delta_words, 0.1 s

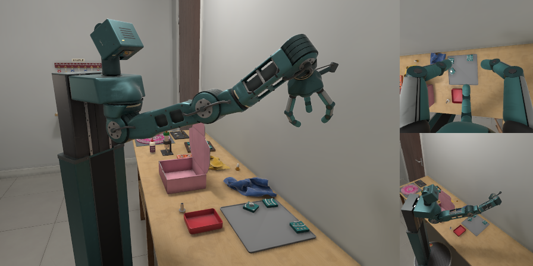R 333 168 742, 38 89 27, -23 37 -90, 66, tips 0 -42 152, 36 21 152, -36 21 153. Base. Camera 1420, 0 29 96, 100 -2 0

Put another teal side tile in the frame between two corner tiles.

R right 14 down 17 away 12 tipnear 2 ccw 2 tipright 3 open 1t500500500i500500500m500500500 B500500500
